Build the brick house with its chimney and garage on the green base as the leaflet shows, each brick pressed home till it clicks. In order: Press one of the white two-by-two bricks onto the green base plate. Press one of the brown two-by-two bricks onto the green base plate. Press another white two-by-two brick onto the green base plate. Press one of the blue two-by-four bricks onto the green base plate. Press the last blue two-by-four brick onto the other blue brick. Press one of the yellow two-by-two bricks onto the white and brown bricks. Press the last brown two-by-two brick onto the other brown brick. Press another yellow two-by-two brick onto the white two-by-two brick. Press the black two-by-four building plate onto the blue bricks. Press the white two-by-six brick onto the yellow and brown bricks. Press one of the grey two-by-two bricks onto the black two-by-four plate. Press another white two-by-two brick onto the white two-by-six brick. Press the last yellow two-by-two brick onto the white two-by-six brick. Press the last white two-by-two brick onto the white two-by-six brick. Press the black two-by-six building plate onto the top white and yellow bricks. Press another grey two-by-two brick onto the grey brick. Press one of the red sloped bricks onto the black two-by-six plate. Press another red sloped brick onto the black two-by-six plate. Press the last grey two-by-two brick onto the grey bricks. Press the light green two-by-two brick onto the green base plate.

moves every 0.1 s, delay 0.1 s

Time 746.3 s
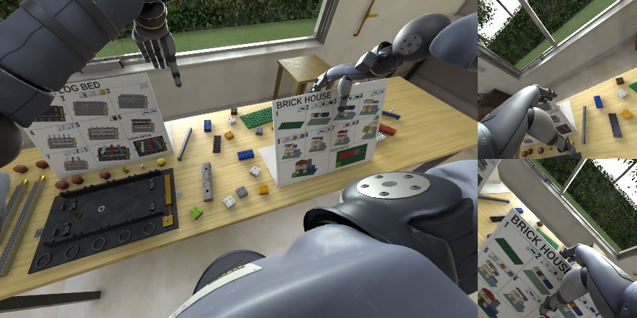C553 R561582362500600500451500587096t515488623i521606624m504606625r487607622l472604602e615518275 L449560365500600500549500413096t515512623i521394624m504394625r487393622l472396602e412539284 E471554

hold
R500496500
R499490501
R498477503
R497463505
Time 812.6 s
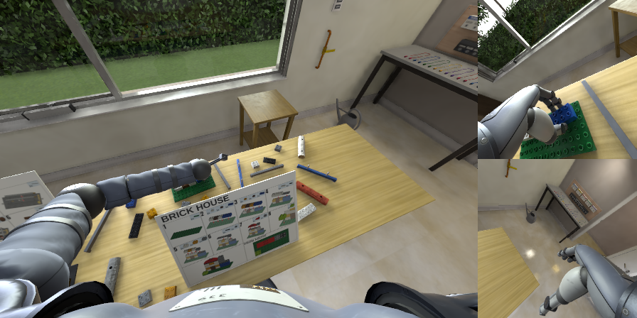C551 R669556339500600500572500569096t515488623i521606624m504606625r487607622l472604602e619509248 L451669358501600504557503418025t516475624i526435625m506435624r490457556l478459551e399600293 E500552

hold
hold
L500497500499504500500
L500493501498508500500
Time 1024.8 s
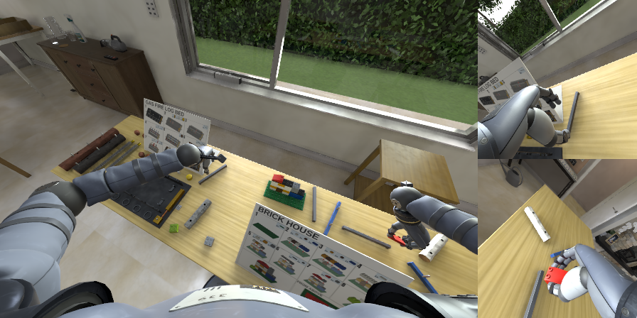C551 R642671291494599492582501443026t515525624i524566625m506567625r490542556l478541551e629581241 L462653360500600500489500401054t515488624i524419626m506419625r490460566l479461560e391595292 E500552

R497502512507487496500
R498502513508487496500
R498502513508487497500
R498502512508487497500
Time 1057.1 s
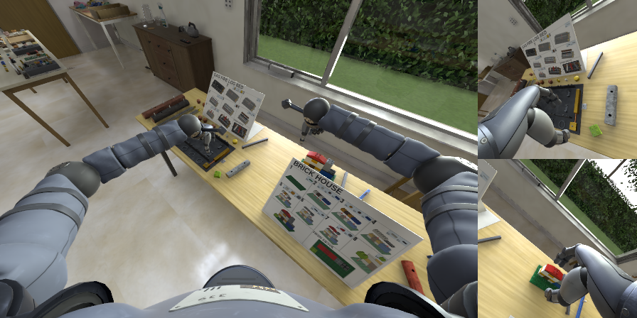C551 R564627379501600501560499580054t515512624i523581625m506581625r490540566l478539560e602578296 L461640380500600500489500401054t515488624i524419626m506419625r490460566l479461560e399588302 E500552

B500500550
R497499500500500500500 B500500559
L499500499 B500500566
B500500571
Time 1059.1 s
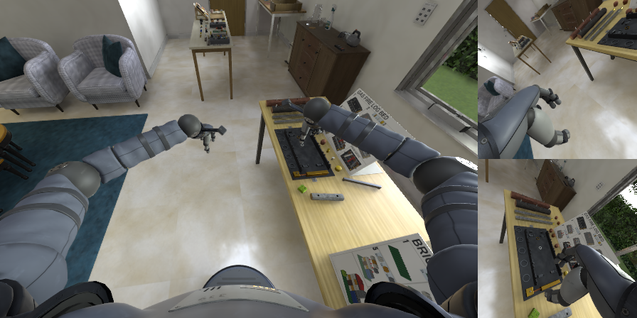C551 R564626380501600501560499580054t515512624i523581625m506581625r490540566l478539560e602578298 L462640381500600500489500401054t515488624i524419626m506419625r490460566l479461560e399588302 E500552

B533500500
B539500500
B544500500
B549500500
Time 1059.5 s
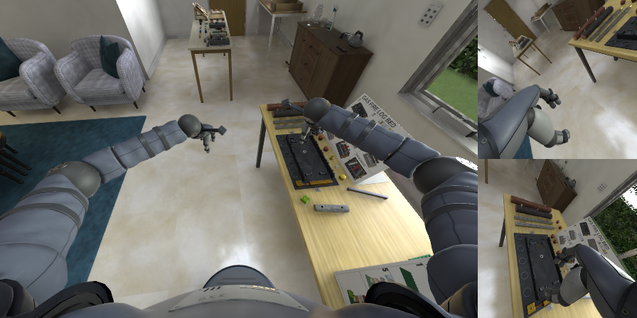C551 R564627380501600501560499580054t515512624i523581625m506581625r490540566l478539560e602578295 L462640380500600500489500401054t515488624i524419626m506419625r490460566l479461560e399588299 E500552

B553500500
B557500499
B561500499
B564500500
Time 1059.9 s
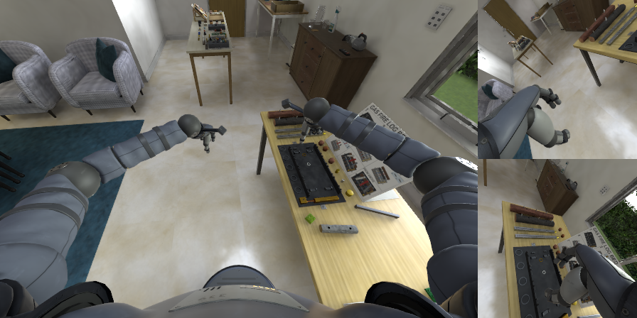C551 R564627379501600501560499580054t515512624i523581625m506581625r490540566l478539560e602578294 L462640380500600500489500401054t515488624i524419626m506419625r490460566l479461560e399588298 E500552

B565500500
B566500500
B567500500
B567500500
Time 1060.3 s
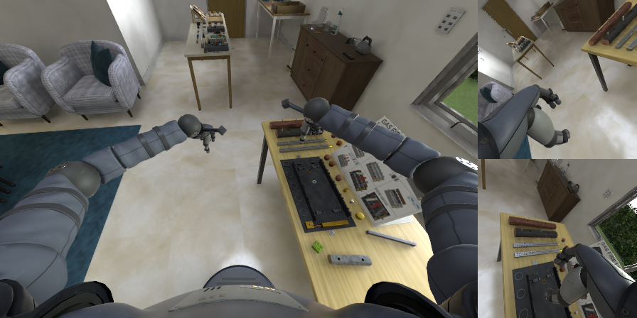C551 R564627379501600500560499580054t515512624i523581625m506581625r490540566l478539560e602578293 L462640380500600500489500401054t515488624i524419626m506419625r490460566l479461560e399588297 E500552

B567500500
B565500500
B563500500
B559500499
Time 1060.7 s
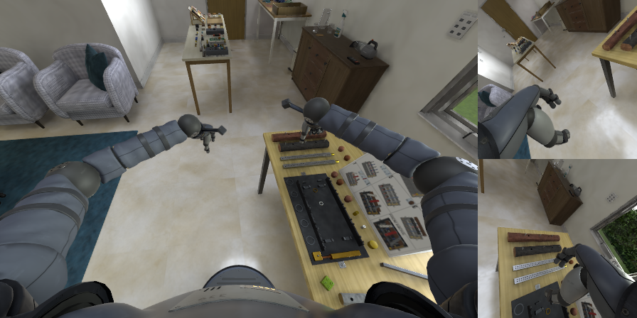C551 R564627379501600500560499580054t515512624i523581625m506581625r490540566l478539560e602578293 L462641380500600500489500401054t515488624i524419626m506419625r490460566l479461560e399588297 E500552

B556500499
B552500500
B547500500
B542500500
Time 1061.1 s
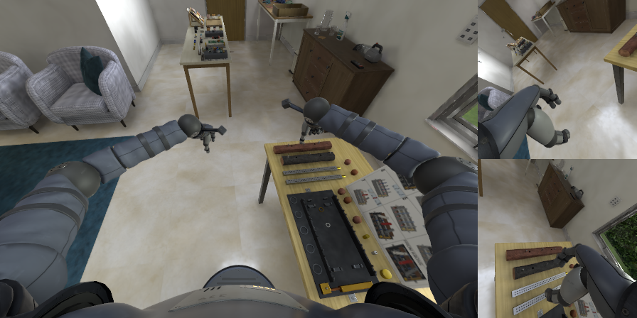C551 R564627379501600500560499580054t515512624i523581625m506581625r490540566l478539560e602578294 L462641380500600500489500401054t515488624i524419626m506419625r490460566l479461560e399588298 E500552

B537500500
B531500500
B524500500
B517500500
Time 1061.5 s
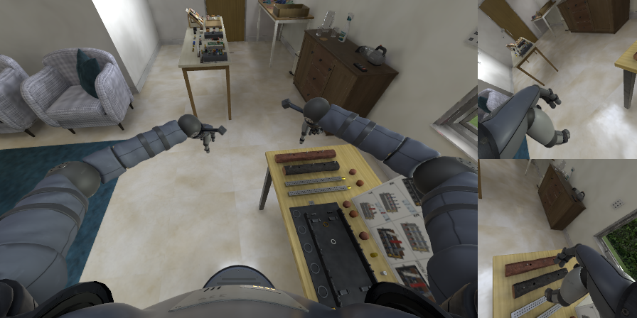C551 R564627379501600500560499580054t515512624i523581625m506581625r490540566l478539560e602578295 L462641380500600500489500401054t515488624i524419626m506419625r490460566l479461560e399588299 E500552

B511500500
B505500499
B501500494
B499500483
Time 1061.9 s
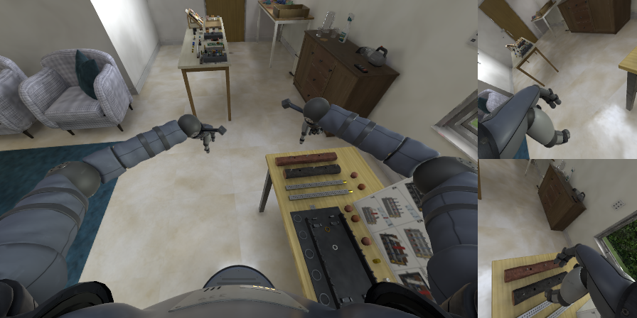C551 R564627379501600500560499580054t515512624i523581625m506581625r490540566l478539560e602578297 L462641380500600500489500401054t515488624i524419626m506419625r490460566l479461560e399588301 E500552

B499500471
R503500500 L502500500 B500500459
L503500501 B500500449
R503501500 B500500441
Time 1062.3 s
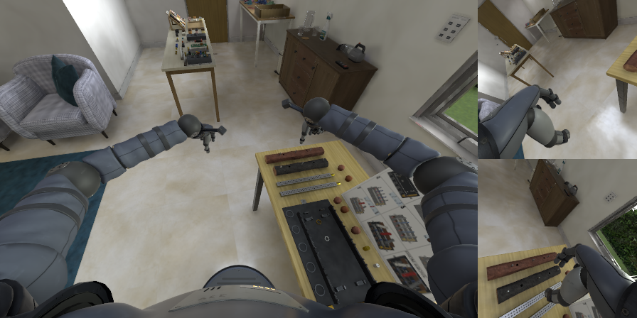C551 R565627379501600500560499580054t515512624i523581625m506581625r490540566l478539560e601578299 L462641380500600500489500401054t515488624i524419626m506419625r490460566l479461560e397588299 E500552

B500500434
L501499499 B500500429
L501499499 B500500425
B500500424
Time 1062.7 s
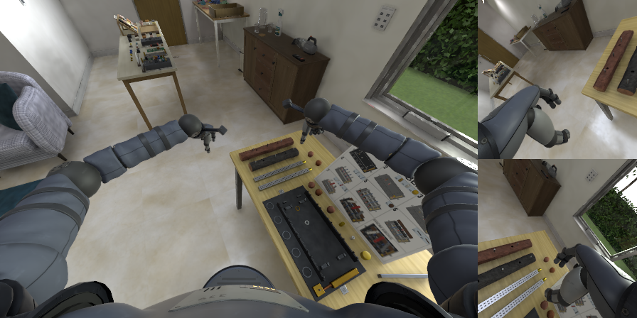C551 R565627379501600500560499580054t515512624i523581625m506581625r490540566l478539560e600578300 L462641380500600500489500401054t515488624i524419626m506419625r490460566l479461560e397588299 E500552

R501500499500501500500 B500500424
B500500427
R499499499500500500500 B500500431
B500500437
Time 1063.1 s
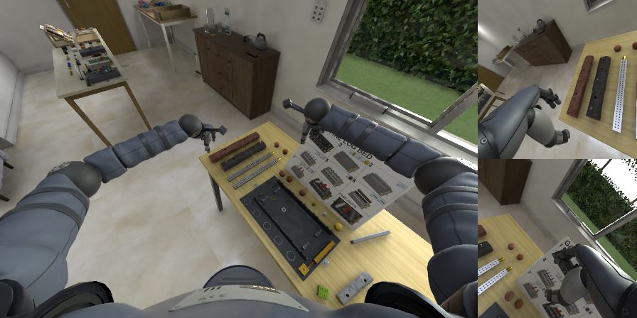C551 R565627379500600500560499580054t515512624i523581625m506581625r490540566l478539560e602578297 L462640380500600500489500401054t515488624i524419626m506419625r490460566l479461560e399588301 E500552

B500500445
B500500454
L498500500 B500500465
R498500501 B500500476
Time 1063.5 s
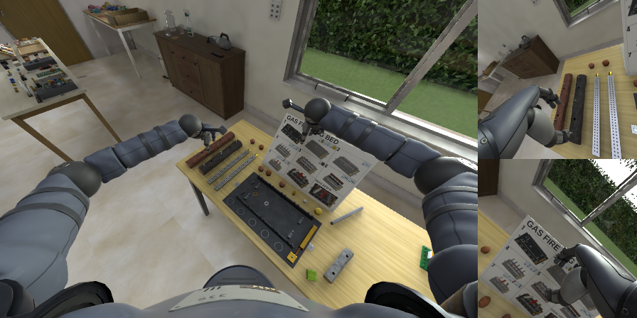C551 R565627379500600500560500580054t515512624i523581625m506581625r490540566l478539560e601578298 L462640380500600500489500401054t515488624i524419626m506419625r490460566l479461560e398588300 E500552

L498500499 B500500488
R497499500 L497500499
R498499500
hold
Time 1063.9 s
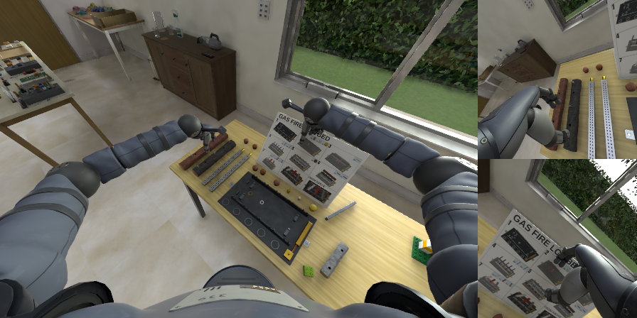C551 R564627379500600500560499580054t515512624i523581625m506581625r490540566l478539560e602578297 L461640380500600500489500401054t515488624i524419626m506419625r490460566l479461560e399588301 E500552

L501500500
hold
hold
hold
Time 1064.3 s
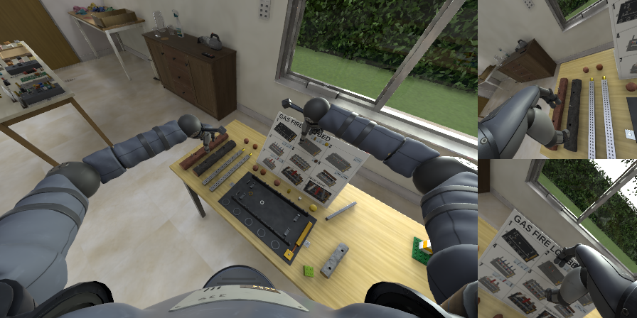C551 R564627379501600500560499580054t515512624i523581625m506581625r490540566l478539560e602578297 L462640380500600500489500401054t515488624i524419626m506419625r490460566l479461560e399588301 E500552

R499500499
R500501495
R500502489500499500500
R500504482500497500500
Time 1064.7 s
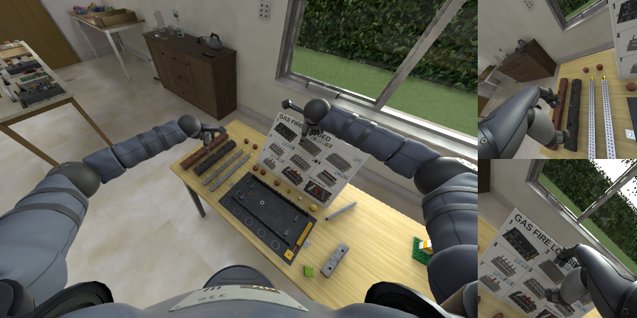C551 R564627378501600500560499580054t515512624i523581625m506581625r490540566l478539560e603579297 L462641380500600500489500401054t515488624i524419626m506419625r490460566l479461560e399588301 E500552

R499505474500496500500
R499507466500496500500
R498509459500496500500
R498510454500495500500e521499475
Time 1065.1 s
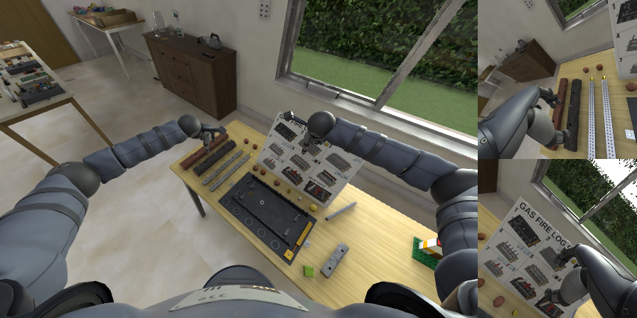C551 R564630365501600501556499583054t515512624i523581625m506581625r490540566l478539560e609580290 L462640380500600500489500401054t515488624i524419626m506419625r490460566l479461560e399588301 E500552

R498511451499494500500e522497473
R498511450499493500500e520498472
R498511450499494501500e518497472
R498511450500494501500e517495472
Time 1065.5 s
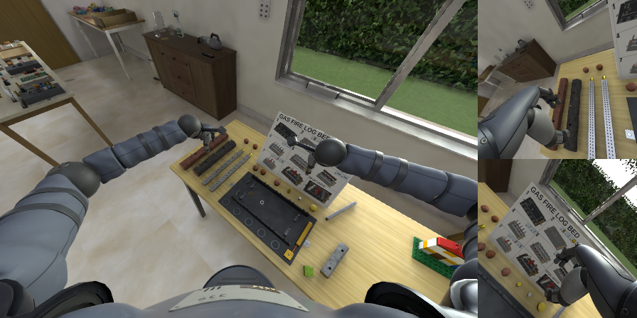C551 R563635344501600501547499588054t515512624i523581625m506581625r490540566l478539560e618580279 L462640380500600500489500401054t515488624i524419626m506419625r490460566l479461560e399588301 E500552

R498513450499494500500
R498515451499494500500
R498518453500494500500
R498522454500494500500
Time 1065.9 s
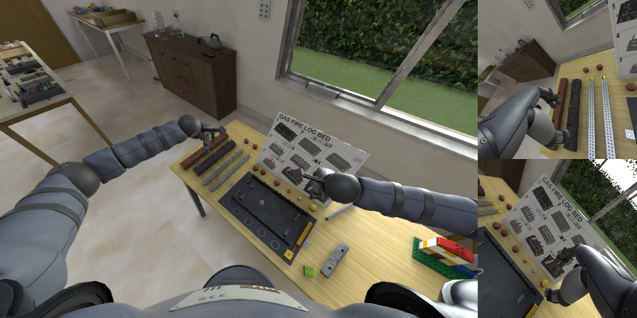C551 R562641322500600501539499592054t515512624i523581625m506581625r490540566l478539560e624578267 L462640380500600500489500401054t515488624i524419626m506419625r490460566l479461560e399588301 E500552

R498525456499495500500
R498529458499495500500
R498531459500495500500
R498532459500495500500
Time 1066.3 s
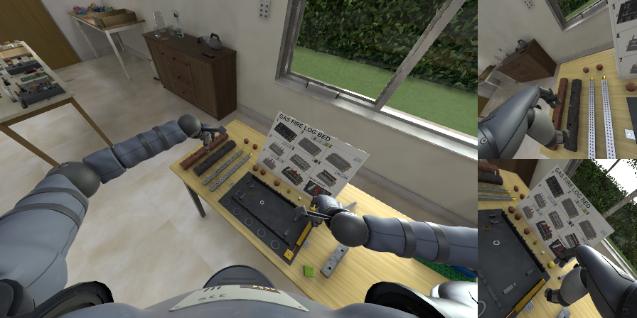C551 R561654301500600501531499595054t515512624i523581625m506581625r490540566l478539560e627580255 L462640380500600500489500401054t515488624i524419626m506419625r490460566l479461560e399588301 E500552

R498532460500495500500e501507489
R498532461500495500500
R499532461499495500500
R499531462499495500500
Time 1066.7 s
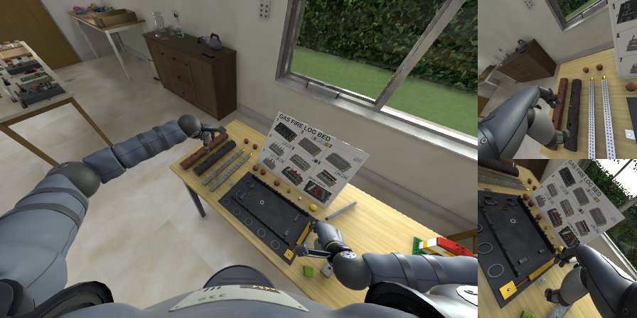C551 R561666285500600501524499597054t515512624i523581625m506581625r490540566l478539560e627583251 L462640380500600500489500401054t515488624i524419626m506419625r490460566l479461560e399588301 E500552

R498529465500496500500
R498525470500497500500
R499521476500497500500
R500517483
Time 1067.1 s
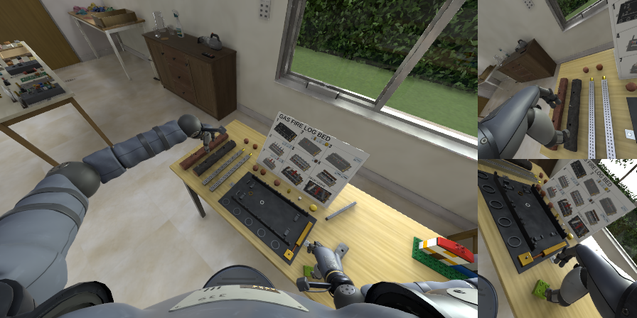C551 R560679270500600501518499598054t515512624i523581625m506581625r490540566l478539560e625590246 L462640380500600500489500401054t515488624i524419626m506419625r490460566l479461560e399588301 E500552

R500513489499499500500
R499509495
R500506498e498503504
R500503500
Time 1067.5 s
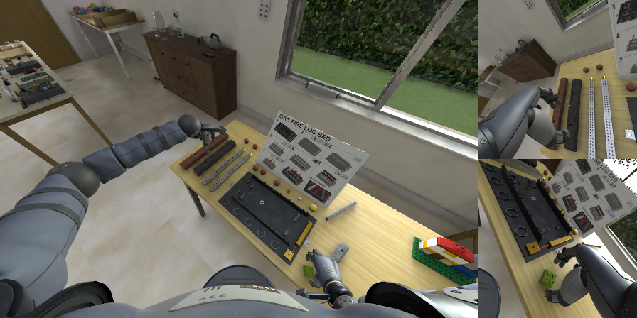C551 R560684266500600500517500599054t515512624i523581625m506581625r490540566l478539560e624592245 L462640380500600500489500401054t515488624i524419626m506419625r490460566l479461560e399588301 E500552

R500501501
hold
R500500500
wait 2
R500506500t500509500i500492500m500492500
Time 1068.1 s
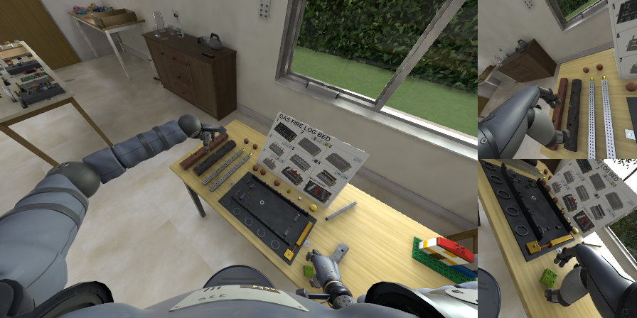C551 R560684267500600500517500599054t515512624i523581625m506581625r490540566l478539560e623593247 L462640380500600500489500401054t515488624i524419626m506419625r490460566l479461560e399588301 E500552

R501512500501500501500t500512500i500488500m500488500
R501513500t500512500i500488500m500488500
R500510499t500510500i500488500m500488500
R500505499t500509500i500494500m500495500
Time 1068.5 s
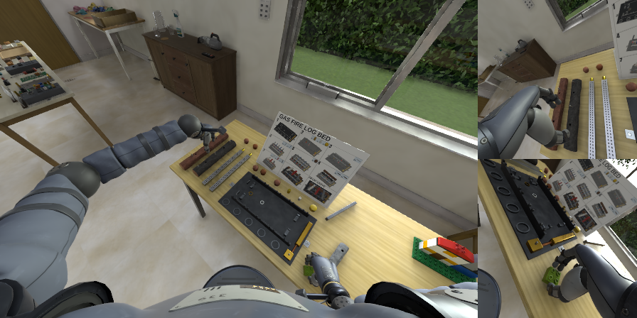C551 R560689267500600501517499599030t515524624i523569626m506569625r490540566l478539560e622595246 L462640380500600500489500401054t515488624i524419626m506419625r490460566l479461560e399588301 E500552

R500502499t500505499i500496499m500497499
Rt502524492i498489496m499490495r500500497l501501498
Rt504539482i497480492m499481491
Rt505543479i497477491m499479490r500500497l501500497
Rt506543479i497475491m499477490r500500497l501500497
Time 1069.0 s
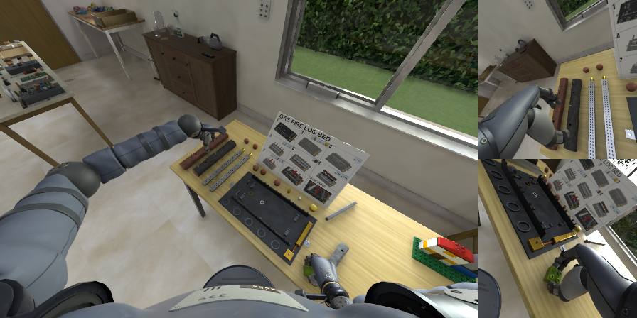C551 R560690267499600501517499599026t515526624i523567625m506567625r490540564l479540558e622596246 L462640380500600500489500401054t515488624i524419626m506419625r490460566l479461560e399588301 E500552

Rr500500497
Rr500500497l500500498
R500500500t505542479r500500497l500500498
R500496500
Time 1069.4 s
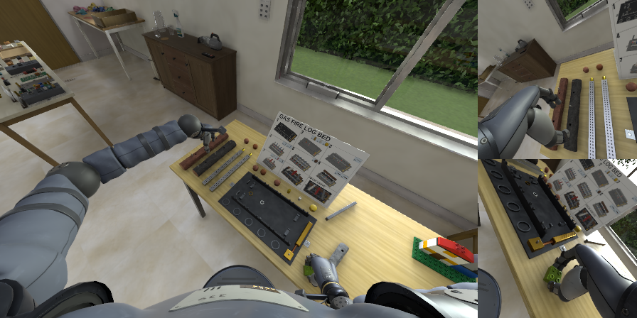C551 R560690266500600501517499599025t516527624i522567625m507567625r490540561l479540555e622596246 L462640380500600500489500401054t515488624i524419626m506419625r490460566l479461560e399588301 E500552

R501490500t504540481i499477492m498479491r500501497l500501498
R501481500500501500500t504539482i499478492m498480491l500501498
R504474500500503500500t504538483
R514476501500507500500t504536484i497480493m498480491r499501499l500501499
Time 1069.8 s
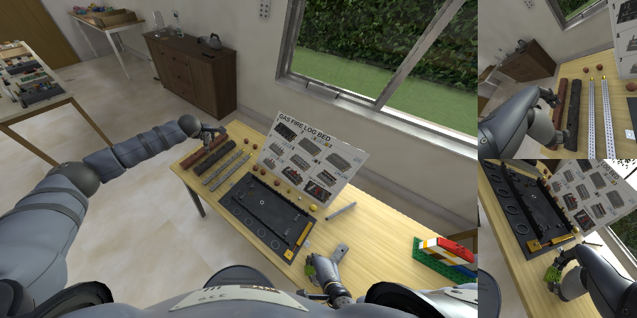C551 R560685266500600501518500598025t515527624i525566626m508567625r490541558l479540553e623593246 L462640380500600500489500401054t515488624i524419626m506419625r490460566l479461560e399588301 E500552

R524483503500513500500t504535485m498481492l500501499
R531491504500516500500t504534486i497481494m498482492r500501499
R534497504500518500500r500501499
R535499504500518499500
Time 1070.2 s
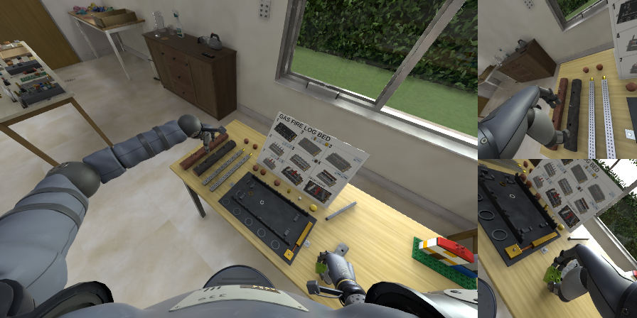C551 R570677267500600500534500594025t515526624i525566626m507567625r490542557l478541551e628584243 L462640380500600500489500401054t515488624i524419626m506419625r490460566l479461560e399588301 E500552

R535500504500518499500
R534501503500518500500t504533487i496482494
R534501503500518500500
R535501504500518500500m499483493
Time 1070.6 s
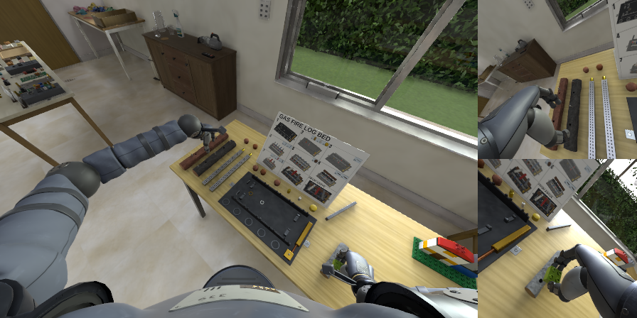C551 R585677269500600501559500581025t515526624i524567626m507567625r490542556l478542551e630577242 L462640380500600500489500401054t515488624i524419626m506419625r490460566l479461560e399588301 E500552

R535501504500519500500t504534486i498481493m499482492
R534501504500519499500t504535485i498480493
R534501504500518499500t504536485
R534500504500518500500m499481492
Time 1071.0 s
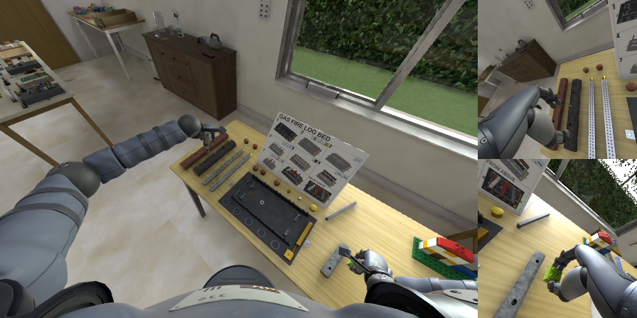C551 R600678271500600501579500561025t516526624i523567626m507567625r490542556l478542551e632571241 L462640380500600500489500401054t515488624i524419626m506419625r490460566l479461560e399588301 E500552

R535500503500518500500
R535501504500518500500
R534501504499518500500
R534500504499518500500
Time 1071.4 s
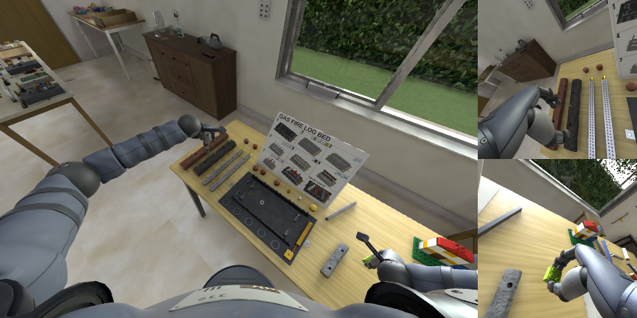C551 R616678272500600501593500537025t516526624i523567626m508566625r490542556l478542551e633566240 L462640380500600500489500401054t515488624i524419626m506419625r490460566l479461560e399588301 E500552

R535500503500518499500
R534501503500518499500
R534501504500518500500
R535501504500518500500
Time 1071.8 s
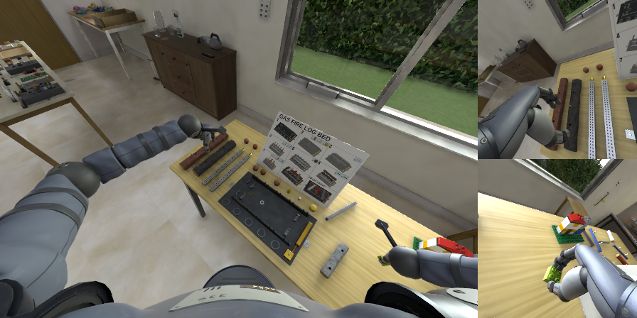C551 R631679274501600500600499510025t516526624i523567626m508566625r490542556l478542551e633563240 L462640380500600500489500401054t515488624i524419626m506419625r490460566l479461560e399588301 E500552

R535500504500518500500
R534500504500518500500
R534501504500518500500
R534501503500518500500
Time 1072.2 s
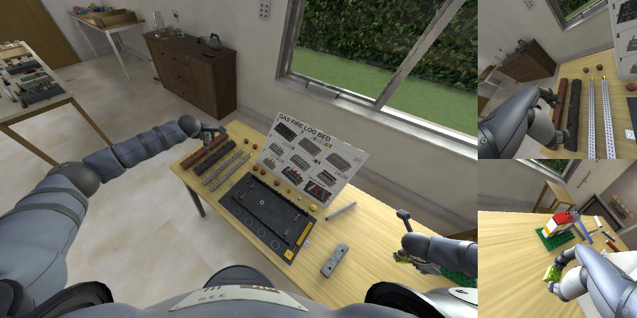C551 R646679276500600500598500482025t516526624i523567626m508566625r490542556l478542551e633563241 L462640380500600500489500401054t515488624i524419626m506419625r490460566l479461560e399588301 E500552

R534501503499518500500
R533501504499517499500
R530501503500516499500e498509510
R526502503500514500500
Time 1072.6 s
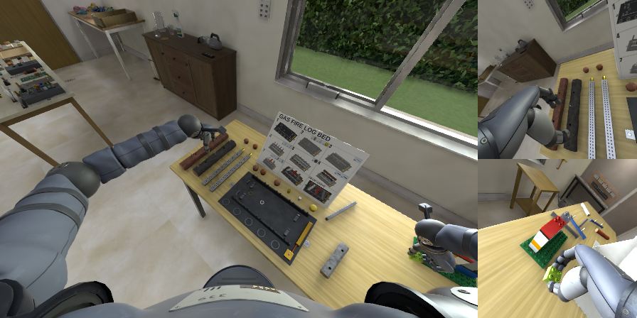C551 R661680278500600500590500456025t516526624i523567626m508566625r490542556l478542551e632566243 L462640380500600500489500401054t515488624i524419626m506419625r490460566l479461560e399588301 E500552

R522502503500511500500
R515505500500508500500
R510505501500505499500
R505506500500503499500
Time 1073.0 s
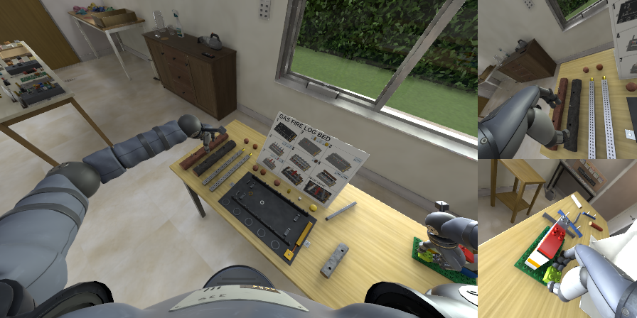C551 R671681278500600500581500441025t516526624i523567626m508566625r490542556l478542551e631570247 L462640380500600500489500401054t515488624i524419626m506419625r490460566l479461560e399588301 E500552

R502505500
R500504500
hold
R500501499
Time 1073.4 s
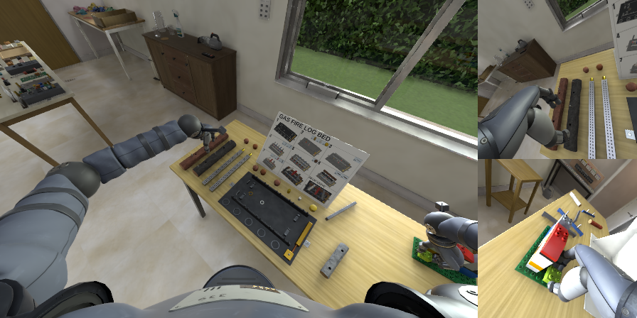C551 R672683279500600500579500439025t516526624i523567626m508566625r490542556l478542551e631573248 L462640380500600500489500401054t515488624i524419626m506419625r490460566l479461560e399588301 E500552

hold
hold
hold
R498500500500499499500
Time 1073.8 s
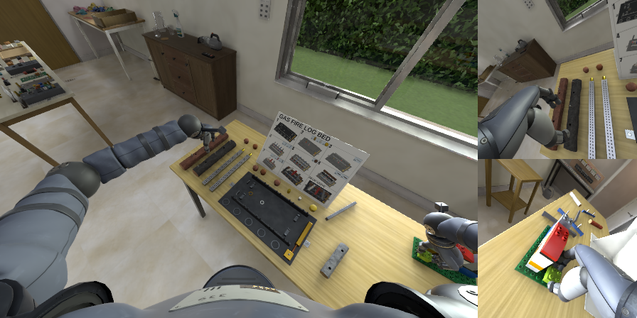C551 R672684279501600500579499439025t516526624i523567626m508566625r490542556l478542551e630573248 L462640380500600500489500401054t515488624i524419626m506419625r490460566l479461560e399588301 E500552

R496500499500498498500
R496501498502499497500
R498503497505500496500
R498505497507500495500
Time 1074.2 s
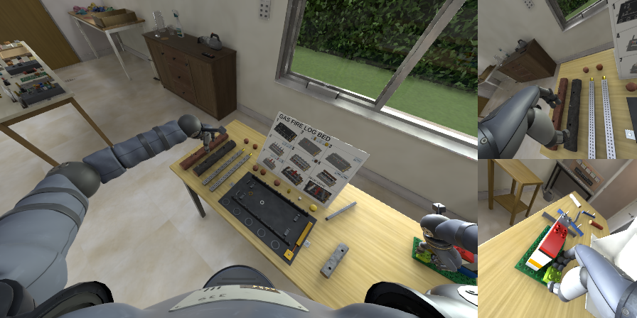C551 R671684278504600502580498440025t516526624i523567626m508566625r490542556l478542551e631573248 L462640380500600500489500401054t515488624i524419626m506419625r490460566l479461560e399588301 E500552

R498506498507500495500
R498505499
R499503500
R501502501
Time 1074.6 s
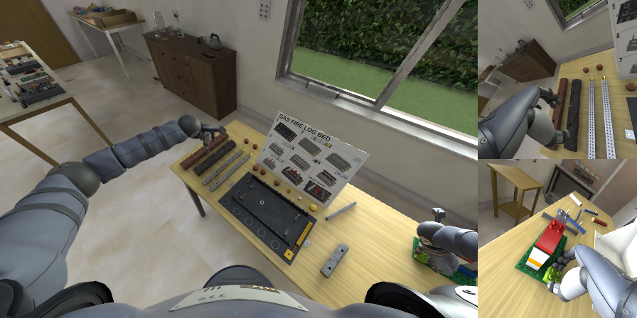C551 R671687278509599510580498440025t516526624i523567626m508566625r490542556l478542551e631573247 L462640380500600500489500401054t515488624i524419626m506419625r490460566l479461560e399588301 E500552

R503501502499500501500
R504501504494500505500
R503502505489500508500
R502504503492500506500
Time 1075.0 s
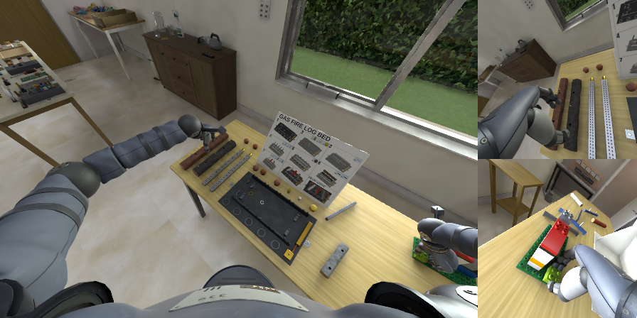C551 R672687279505600503580498440025t516526624i523567626m508566625r490542556l478542551e630575248 L462640380500600500489500401054t515488624i524419626m506419625r490460566l479461560e399588301 E500552

R500507501
R499510500
R499511500
R499510501
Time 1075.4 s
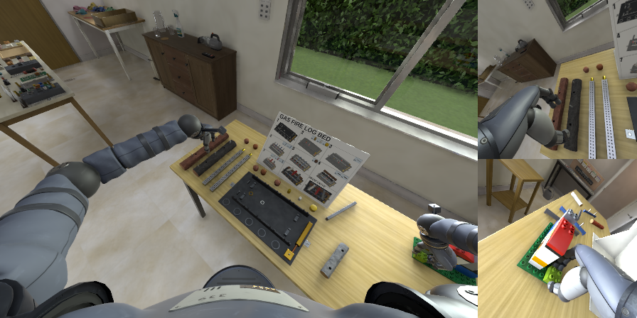C551 R673688279502600499580498440025t516526624i523566626m508566625r490542556l478542551e630578251 L462641380500600500489500401054t515488624i524419626m506419625r490460566l479461560e400588301 E500552

hold
hold
R499504500t502519494i499490497m499490496
R499499500t501500500i500500501m500499500
